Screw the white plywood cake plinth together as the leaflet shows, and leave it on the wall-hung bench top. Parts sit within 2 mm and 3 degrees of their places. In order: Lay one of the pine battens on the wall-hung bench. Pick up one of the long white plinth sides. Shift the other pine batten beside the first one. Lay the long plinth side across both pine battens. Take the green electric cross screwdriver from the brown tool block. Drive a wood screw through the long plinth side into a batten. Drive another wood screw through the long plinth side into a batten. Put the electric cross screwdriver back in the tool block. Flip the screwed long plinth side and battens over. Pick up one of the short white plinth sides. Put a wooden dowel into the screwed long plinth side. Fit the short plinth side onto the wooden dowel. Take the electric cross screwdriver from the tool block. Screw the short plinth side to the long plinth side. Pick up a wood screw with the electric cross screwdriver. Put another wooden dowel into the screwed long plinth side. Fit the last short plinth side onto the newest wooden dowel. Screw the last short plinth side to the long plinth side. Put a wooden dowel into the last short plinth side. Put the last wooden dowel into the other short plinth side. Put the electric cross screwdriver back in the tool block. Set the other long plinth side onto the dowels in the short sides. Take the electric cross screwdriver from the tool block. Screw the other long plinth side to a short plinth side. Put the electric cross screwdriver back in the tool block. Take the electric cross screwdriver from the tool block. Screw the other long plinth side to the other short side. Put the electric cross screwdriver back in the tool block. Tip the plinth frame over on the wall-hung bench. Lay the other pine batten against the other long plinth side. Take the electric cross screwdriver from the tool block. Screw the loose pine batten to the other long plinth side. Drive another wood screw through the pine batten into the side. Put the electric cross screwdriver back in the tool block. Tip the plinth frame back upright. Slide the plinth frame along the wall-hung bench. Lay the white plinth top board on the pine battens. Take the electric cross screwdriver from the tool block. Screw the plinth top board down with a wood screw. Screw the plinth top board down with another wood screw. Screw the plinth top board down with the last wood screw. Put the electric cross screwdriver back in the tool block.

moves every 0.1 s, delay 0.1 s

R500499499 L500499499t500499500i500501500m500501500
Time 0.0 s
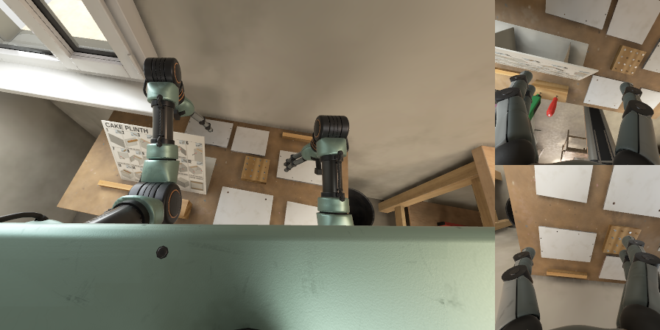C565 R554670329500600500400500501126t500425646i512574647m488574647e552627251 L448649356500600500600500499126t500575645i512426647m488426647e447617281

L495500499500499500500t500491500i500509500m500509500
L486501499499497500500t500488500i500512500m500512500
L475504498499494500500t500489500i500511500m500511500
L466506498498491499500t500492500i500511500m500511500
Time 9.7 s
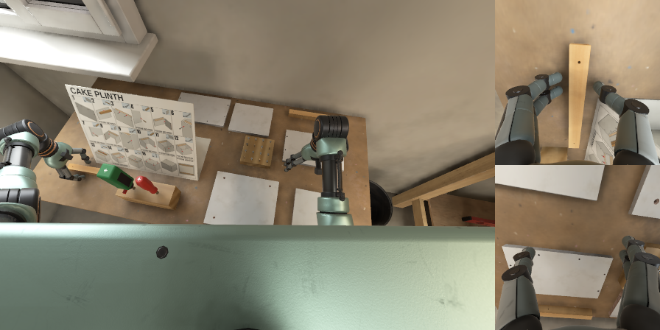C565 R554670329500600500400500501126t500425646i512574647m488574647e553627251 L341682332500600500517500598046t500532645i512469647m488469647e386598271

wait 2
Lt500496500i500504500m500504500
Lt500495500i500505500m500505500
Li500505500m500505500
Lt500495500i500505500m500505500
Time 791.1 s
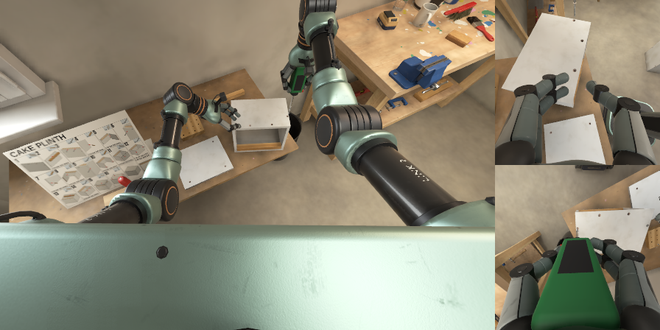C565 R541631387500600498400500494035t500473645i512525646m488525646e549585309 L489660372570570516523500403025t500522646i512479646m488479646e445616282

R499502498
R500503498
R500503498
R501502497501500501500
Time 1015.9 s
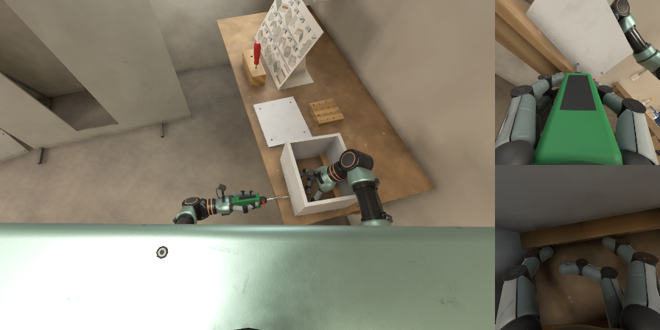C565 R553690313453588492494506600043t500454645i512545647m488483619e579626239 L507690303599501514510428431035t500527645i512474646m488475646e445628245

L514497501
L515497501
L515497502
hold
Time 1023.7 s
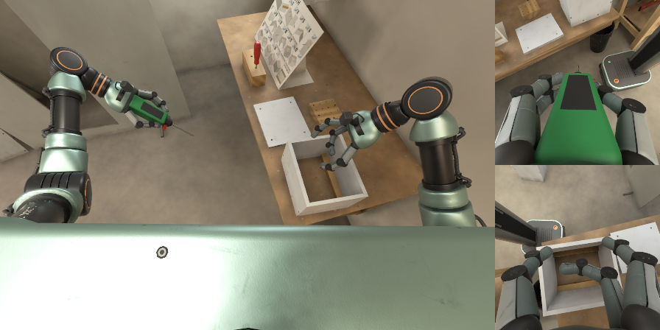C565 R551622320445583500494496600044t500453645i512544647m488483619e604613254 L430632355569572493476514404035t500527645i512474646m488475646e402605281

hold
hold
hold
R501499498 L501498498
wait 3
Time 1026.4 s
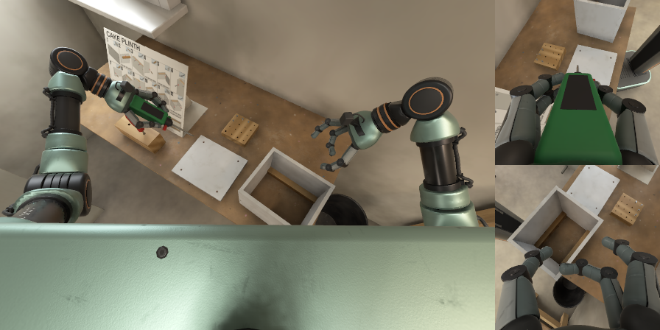C565 R551622319445583500494496600044t500453645i512544647m488483619e605612253 L430632354569572493476513404035t500527645i512474646m488475646e402605281

B507505485
hold
R502499497
hold
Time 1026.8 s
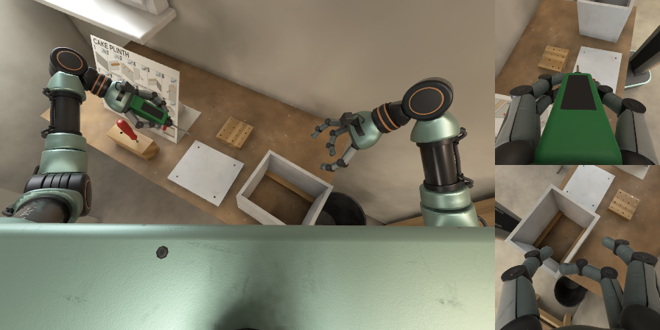C565 R551622319445583500494495600044t500453645i512544647m488483619e605612253 L430632354569572493476513404035t500527645i512474646m488475646e402605281

hold
hold
hold
hold
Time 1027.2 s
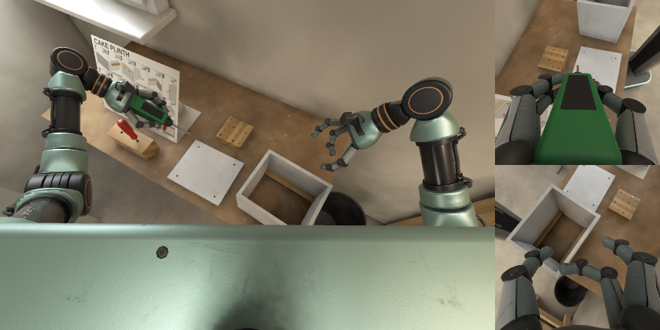C565 R551622320445583500494496600044t500453645i512544647m488483619e605612253 L430632355569572493476513404035t500527645i512474646m488475646e402605281

hold
hold
hold
L495498504502500502500
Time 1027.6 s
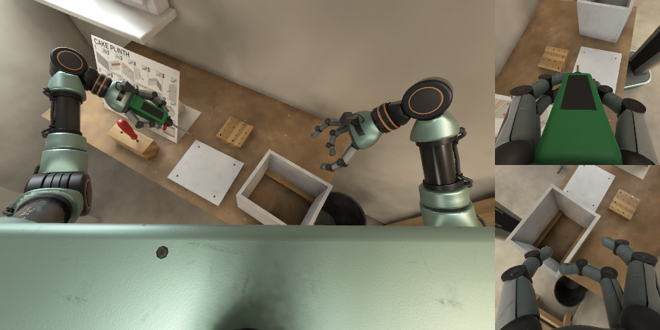C565 R551622320445583500494495600044t500453645i512544647m488483619e605612254 L430632355569572493476513404035t500527645i512474646m488475646e402605281

L490497509505500504500
L483496515507500507500
L477497518508500510500
L471497520509501513500
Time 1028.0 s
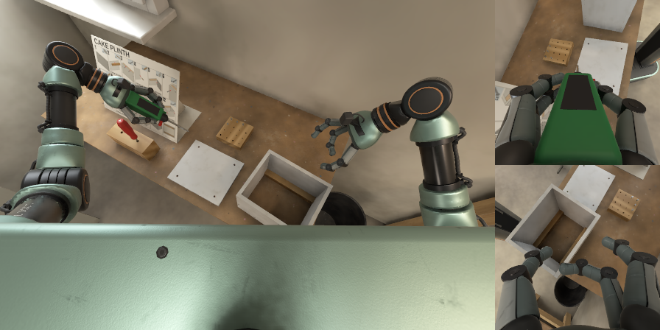C565 R551622320445583500494496600044t500453645i512544647m488483619e605612254 L423632361562578499474519405035t500527645i512474646m488475646e401602284

L466496520509501515500
L464496518508501516500
L462496517508502518500
L460496514506503518500
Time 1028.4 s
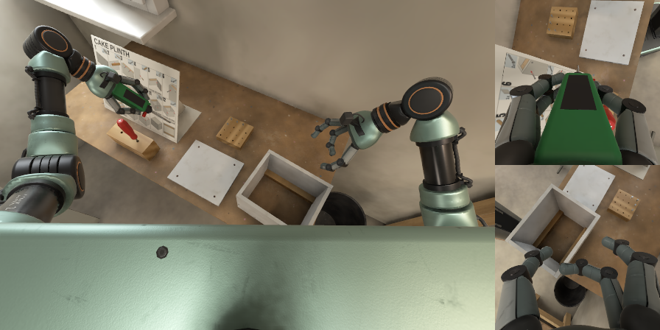C565 R551622320445583500494495600044t500453645i512544647m488483619e605612253 L410631368546589507468524408035t500527645i512474646m488475646e400598288

L459497510504503518500
L460499506503503517500
L461500503501504516500
L464502499499504515500
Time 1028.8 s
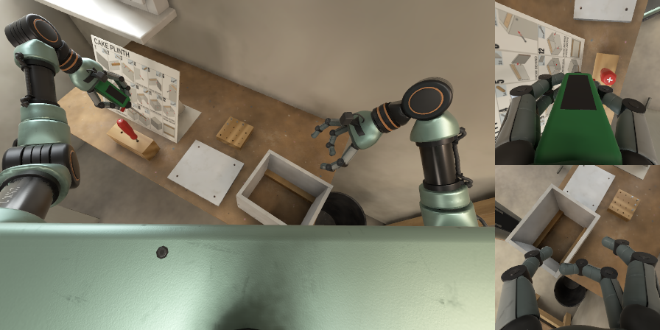C565 R551622320445583500494495600044t500453645i512544647m488483619e605612253 L392632373523597510458520411035t500527645i512474646m488475646e399594292

L468504496498503513500
L473505494497503511500
L478505493497502509500
L482505493497501507500
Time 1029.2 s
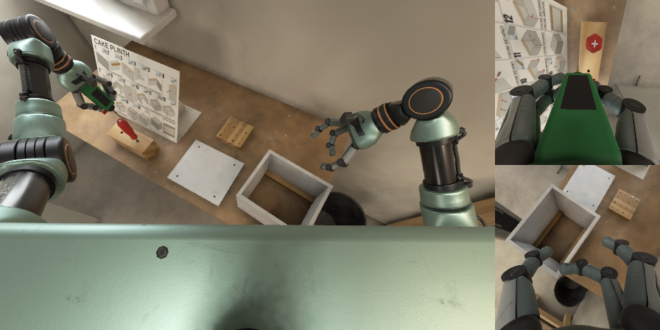C565 R551622320445583500494495600044t500453645i512544647m488483619e605612253 L378634372507600506451508413035t500527645i512474646m488475646e399591294

L486504492497501506500
L491502494497501504500
L495501495498500503500
L498499497
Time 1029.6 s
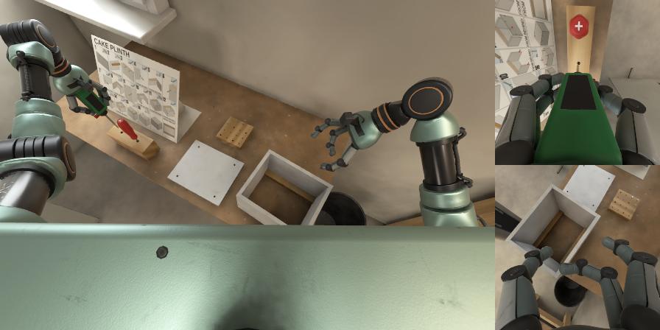C565 R551622320445583500494496600044t500453645i512544647m488483619e605612253 L372637369499600501450501413035t500527645i512474646m488475646e399590294

hold
hold
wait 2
L501499499
L501501499
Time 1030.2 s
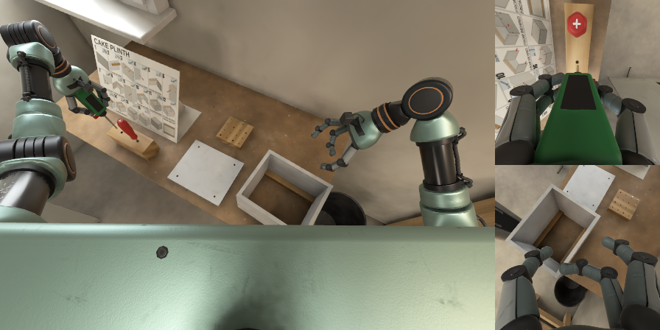C565 R551622320445583500494496600044t500453645i512544647m488483619e605612253 L372637369499600501450500413035t500527645i512474646m488475646e399590294

L501502499
L501503499
L502503499
L502503499
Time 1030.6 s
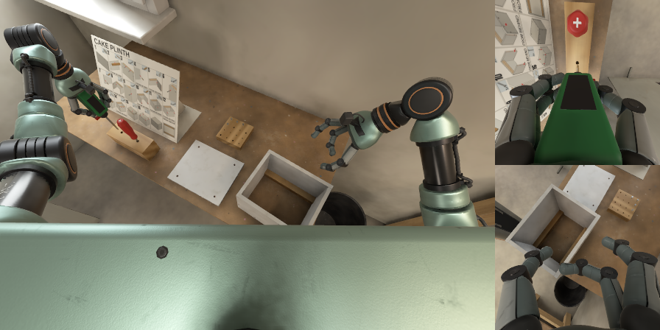C565 R551622320445583500494496600044t500453645i512544647m488483619e605612253 L372639369499600501450500413035t500527645i512474646m488475646e399591294

L501503498
L501504498
L501504499
L501504499
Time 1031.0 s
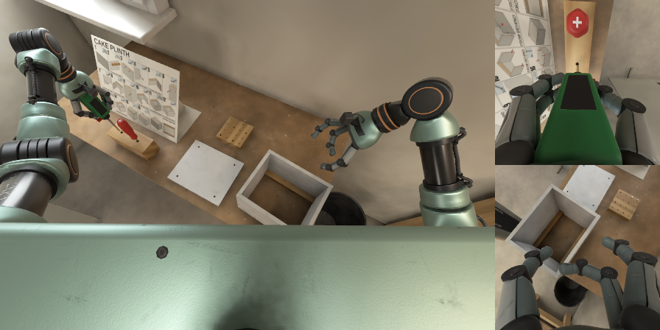C565 R551622320445583500494496600044t500453645i512544647m488483619e605612253 L372642369499600501450500413035t500527645i512474646m488475646e400591294

L501503499
L501503499
L501503499
L501503499
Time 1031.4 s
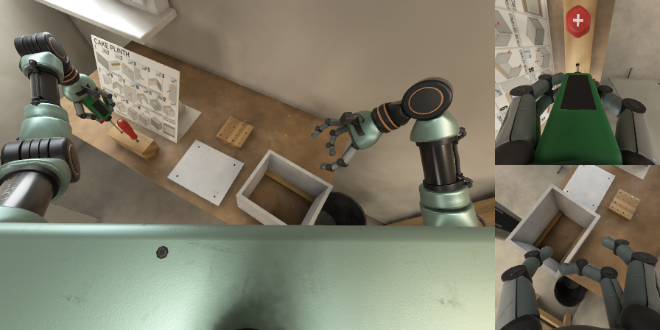C565 R551622320445583500494496600044t500453645i512544647m488483619e605612253 L372644370499600501450500413035t500527645i512474646m488475646e400592294

hold
L500499498
hold
hold
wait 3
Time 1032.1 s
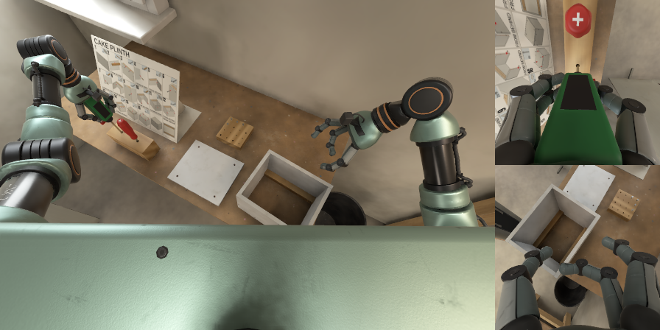C565 R551622320445583500494496600044t500453645i512544647m488483619e605612253 L372646369499600501450500413035t500527645i512474646m488475646e400592294

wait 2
L500500499
L500504499
L501510499
L501514499
L500517498
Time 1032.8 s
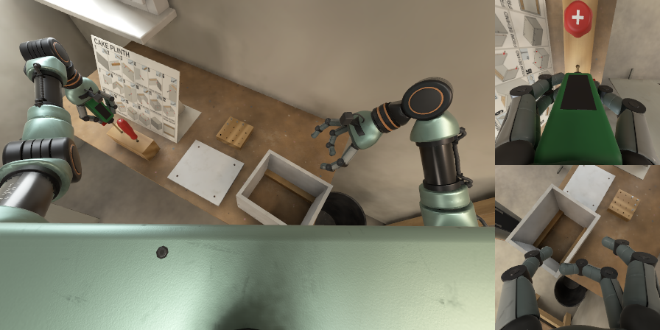C565 R551622320445583500494495600044t500453645i512544647m488483619e605612253 L372648370499600501450500413035t500527645i512474646m488475646e401592294

L500516498
L500513498
L501510499
L501507499
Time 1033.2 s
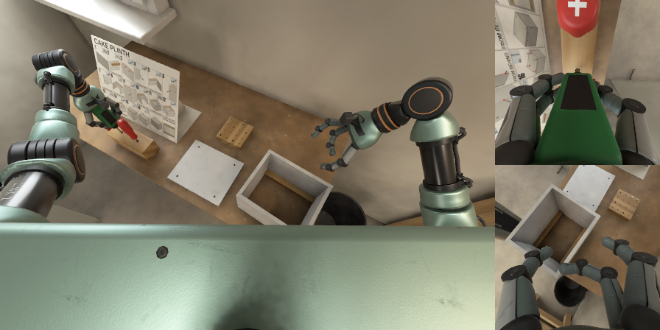C565 R551622320445583500494495600044t500453645i512544647m488483619e605612253 L372656369499600501450500413035t500527645i512474646m488475646e402593295

L500503499
L500500499
hold
hold
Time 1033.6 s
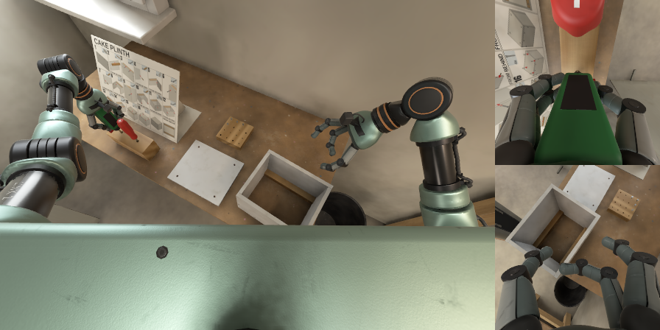C565 R551622320445583500494495600044t500453645i512544647m488483619e605612253 L372659369499600501450500413035t500527645i512474646m488475646e403592295

L500499499t500476491i500519494m500519494
Lt500500499i500501500m500501500
Lt500501500i500499500m500499500
Lt500502500i500497500m500498500
Lt500502500i500497500m500497500
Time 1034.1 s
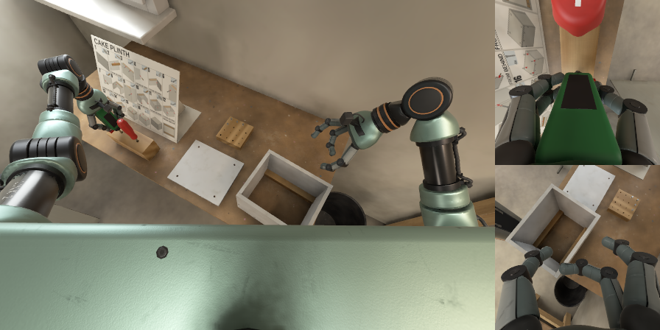C565 R551622320445583500494496600044t500453645i512544647m488483619e605612253 L372659370499600501450500413039t500529645i512473647m488473647e403592295

L501498498t500507500i500492500m500491500
Lt500511500i500490500m500489500
Lt500508501i500492500m500492500
hold
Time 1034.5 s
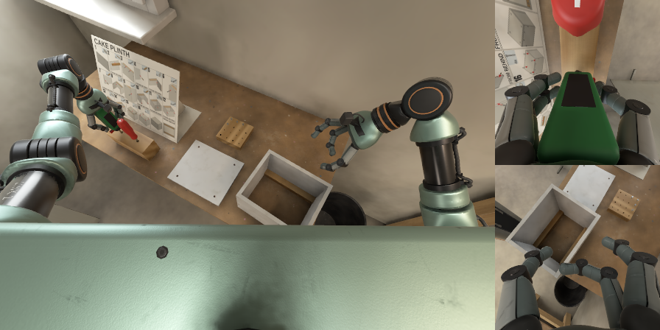C565 R551622320445583500494495600044t500453645i512544647m488483619e605612254 L372658370499600501450500413052t500535645i512466647m488466647e403593295

hold
hold
Lt500499500
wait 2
R498499501502500502500t500487500i500504499m500546526 L500493499
R495499503504500504500t500490500m500565527 L500486499
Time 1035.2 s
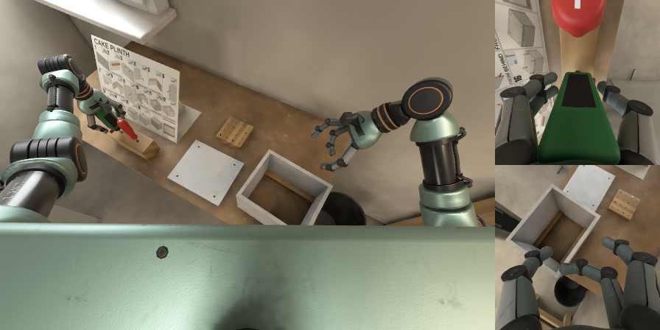C565 R551622320445583500494495600044t500453645i512544647m488483619e605612254 L372659370499600501450500413059t500539646i512462647m488463647e403593295

R493498506506500506500m500559521 L500477498
R490498508508500509500 L501471498
R488498510510500511500t500501499 L501466498
R487498512511500512500t500504499 L500463498
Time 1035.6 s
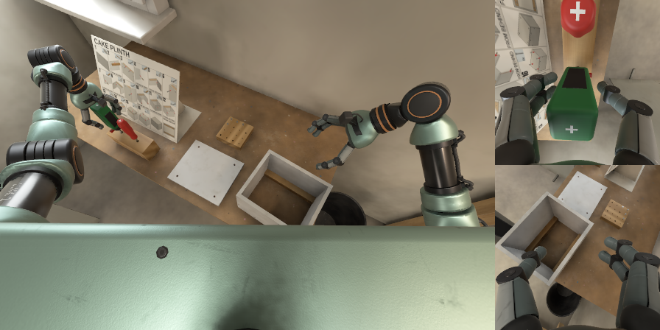C565 R547622324436576508495485599087t500443646i512548646m488545647e606612250 L372649370499600501450500413059t500539646i512462647m488463647e400592294

R486498512511500512500t500508500i500495500m500497500 L500461498
R485499512511500512500i500500501m500501500 L501461497501500499500
R485499513511500512500i500501500 L501461494502500499500
R485498513511501512500 L500462491503500500500
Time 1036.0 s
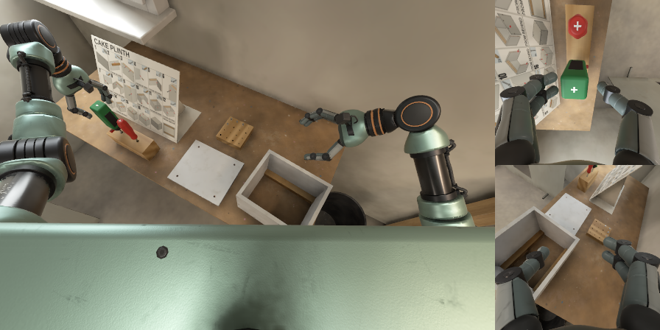C565 R541621329425564518498471596079t500449645i512546647m488546647e604614247 L372634369499600502450501413059t500539646i512462647m488463647e398590294

R485498512512501512500 L501463487505500500500
R485498512512500513500 L502464484507500500500
R487499511510500512500 L502468482507500500500
R488499510509500510500 L502471483507500500500
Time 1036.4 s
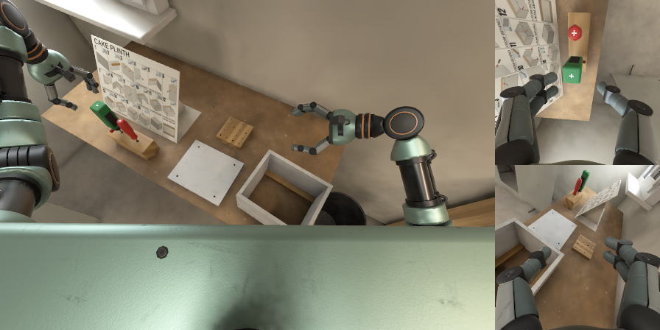C565 R534620335415546527505456589080t500451646i512548646m488548646e598618244 L373619365499600509450507414059t500539646i512462647m488463647e391590287

R490499509508500508500 L502476485505500499500
R492499507507500507500 L502481488504500499500
R494499505505500505500 L502486492503500499500
R497499502503500503500 L501491494502500500500
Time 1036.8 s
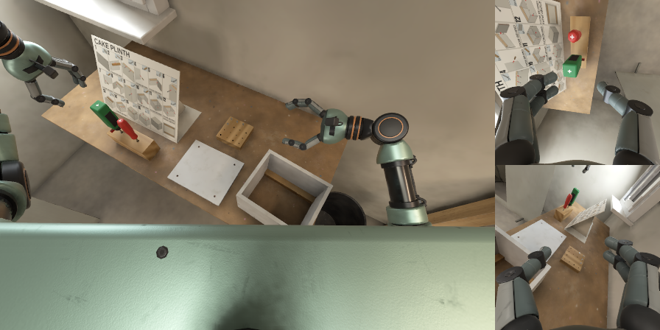C565 R529620340410529532512446583080t500451646i512548646m488548646e590622244 L374608359499598518450515415059t500539646i512462647m488463647e382588278

R499499501 L501495496
hold
hold
hold
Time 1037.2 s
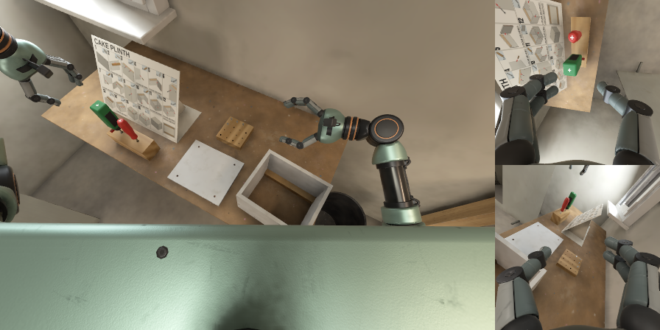C565 R528620340409527532513444582080t500451646i512548646m488548646e589622244 L374606358499598519450516415059t500539646i512462647m488463647e381588277

B499500499
B492500495
B479500487
L501497496501500500500 B465501477
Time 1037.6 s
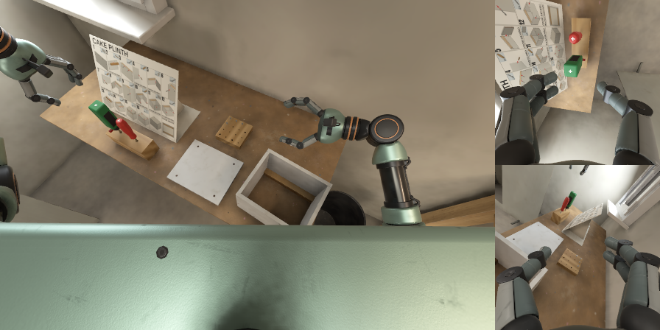C565 R528620339409528532512445583080t500451646i512548646m488548646e590622242 L374607357499598519450516415059t500539646i512462647m488463647e381587274

B452501468
B442501463
B439502461
B440502461
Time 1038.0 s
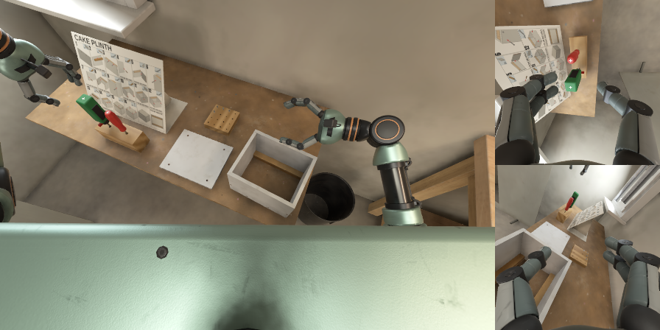C565 R528619340409527532513444582080t500451646i512548646m488548646e589622244 L373606358499598520450517415059t500539646i512462647m488463647e380587277

B445502463
B453501468
B465501476
B480500486
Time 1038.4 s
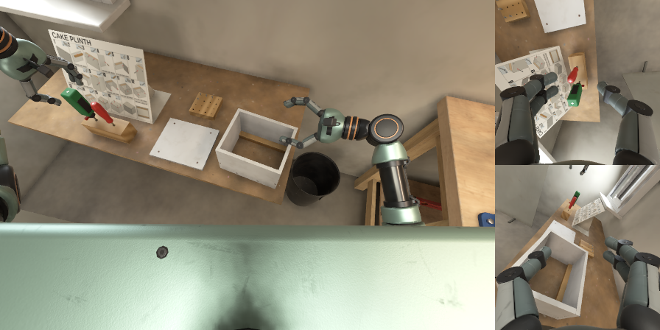C565 R528619341409527532513444582080t500451646i512548646m488548646e589622249 L374606359499598520450517415059t500539646i512462647m488463647e381588279

hold
hold
hold
hold
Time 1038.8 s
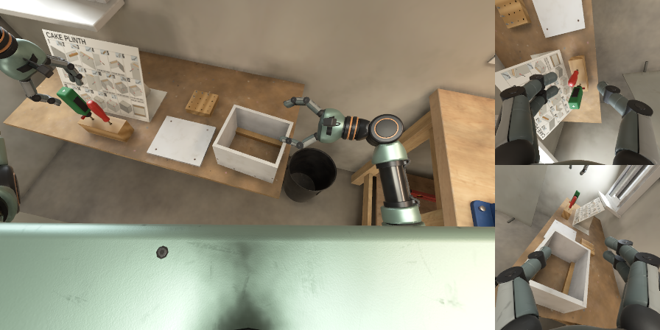C565 R528620341410528532513445582080t500451646i512548646m488548646e589622244 L374607358499598520450517415059t500539646i512462647m488463647e381588277

hold
hold
hold
hold
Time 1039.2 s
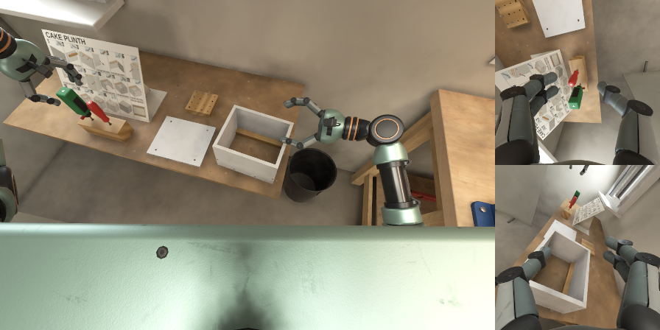C565 R528619340409527532513444582080t500451646i512548646m488548646e589622245 L374606358499598520450517415059t500539646i512462647m488463647e381587277

hold
hold
R505502499502499499500 L508503498502500498500t500502500i500498500m500497500
R510506499504498499500 L516509498505501496500t500510500i500490500m500489500
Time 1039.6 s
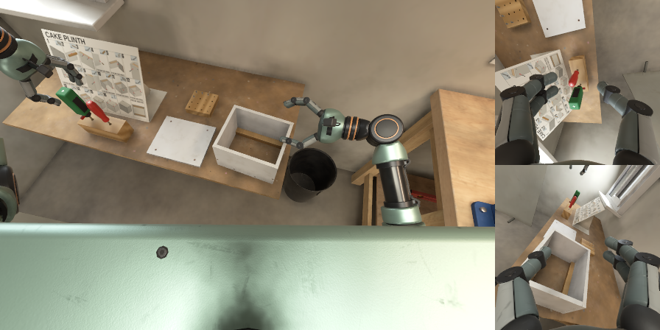C565 R529620340409528532512444582080t500451646i512548646m488548646e590622244 L375607358500598521450518415060t500539646i512462647m488462647e381588276

R514509501506498499500 L524516499507501493500
R516512503508497498500 L532521500509501491500
R516513504510498498500 L539526501511502489500
R515514505511499499500 L544530502512502487500
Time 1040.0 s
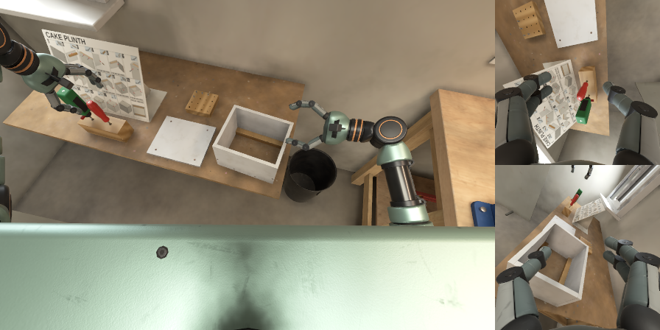C565 R535625342409526532508435575080t500451646i512548646m488548646e594620245 L388616359512594533452534419079t500549646i512453647m488452647e378591266

R513516504512499500500 L544531501512502487500
R512518503512500500500 L545531501513502487500
R510522501512501499500 L545531501513502487500
R509526499512502499500 L545532501513503486500
